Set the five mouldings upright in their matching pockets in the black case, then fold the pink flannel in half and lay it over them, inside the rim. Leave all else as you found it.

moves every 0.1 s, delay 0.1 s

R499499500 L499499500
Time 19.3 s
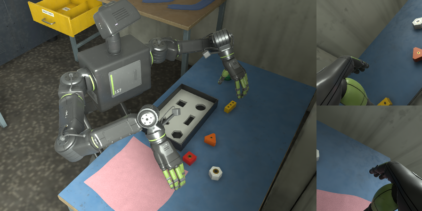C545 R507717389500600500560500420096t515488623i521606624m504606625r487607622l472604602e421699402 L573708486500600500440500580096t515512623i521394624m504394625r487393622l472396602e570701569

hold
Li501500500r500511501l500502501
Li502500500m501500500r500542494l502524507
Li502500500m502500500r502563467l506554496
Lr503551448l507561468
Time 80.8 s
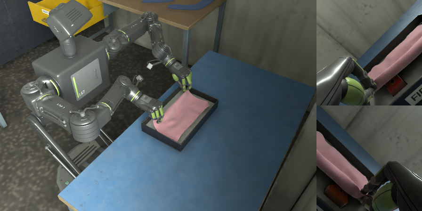C545 R497732463534591475582458461000t516529623i523542623m505541622r490543556l478542551e433687413 L528732513534591475439542567000t513462621i521457623m505449621r490457556l478458551e484696617

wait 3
R499498500t501521493i497496498m500497497r500500501 L499498500t505486495i499506497m500501499r500500501l500500501
Rt500507498i501509502m501514502r500499502l501498502 L499497500t503501500i502490502m501489502r500502503l500500503
Rt499491501i502529504m502532504r500498505l501498506 Lt502518503i504470505m501478504r500503506l501502506
R498498500t499484501i502532503m501532504r500498508l501498508 L498498500t501525503i501466502m501477504r500502508l501502507
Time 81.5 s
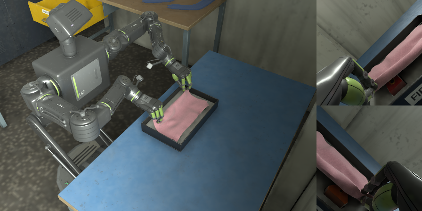C545 R497732463534591475582458461001t516531623i523546624m504548623r490542558l479541552e433687413 L528731513534591475438542567000t514462621i524453624m506444622r490458558l478458553e483696617

R493495503t499482502i500527500m501521501r500499507e501492503 L494496503i501477501m500482502
R488492507t500491500i499515498m500512499e502484507 L489492507i499488498r500500504l500501503
R485488510t500497500m500506500r500500502l500500501e502482508 L486488510i499495499
R484486510e501481508 L487485511
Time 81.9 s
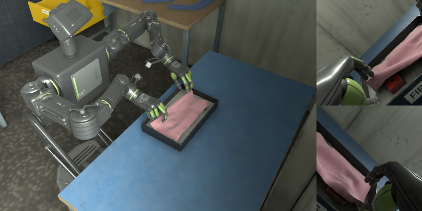C545 R495730465534591475582458461046t515515624i524577626m506575625r490540565l479539559e433684414 L526730515534591475438542567047t514485624i525424626m506422625r490460565l479460559e481694619

R485482506501500502500e496475505 L489481511501500502500
R487478503503500504500e492477500 L492478510503500504500
R489474498506500508500 L496475509506499508500
R491473494508500512500 L501472508508499511500
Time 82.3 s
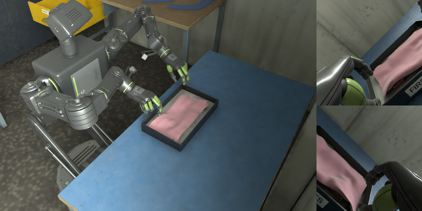C545 R488722468530593478584463460050t515514624i524579625m506579626r490540566l479539560e430673415 L521721521531593478437537568050t514486624i524421625m506421625r490460566l479461559e475690622

R494472492509500513500 L503472506509500513500
R494473493509500512500 L502474506509501513500
R494478495508500509500 L501478506507501510500
R495483497505500506500 L500483505505500506500
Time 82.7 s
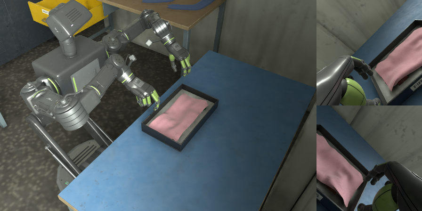C545 R485711466514598489588482457050t515514624i524579625m506579626r490540566l479539560e425670411 L522711524515598489432518571050t514486624i524421625m506421625r490460566l479461559e484695617

R496490498502500503500 L500490502503499503500
L499496500
hold
hold
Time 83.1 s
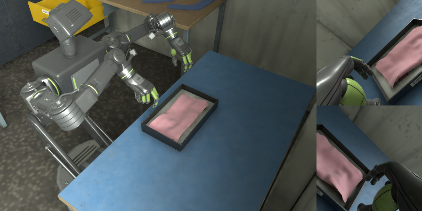C545 R484707465509599494589489456050t515514624i524579625m506579626r490540566l479539560e423669410 L522707526509599494431511572050t514486624i524421625m506421625r490460566l479461559e490698612

hold
hold
hold
hold
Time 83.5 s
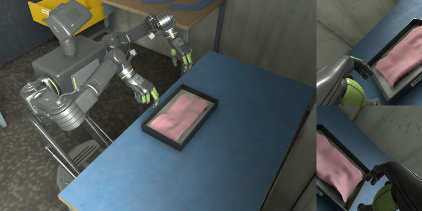C545 R484707465509599494589489456050t515514624i524579625m506579626r490540566l479539560e423669410 L522707526509599494431511572050t514486624i524421625m506421625r490460566l479461559e490698612

hold
hold
hold
hold
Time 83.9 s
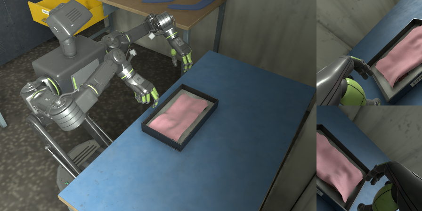C545 R484707465509599494589489456050t515514624i524579625m506579626r490540566l479539560e423669410 L522707526509599494431511572050t514486624i524421625m506421625r490460566l479461559e490698612

done
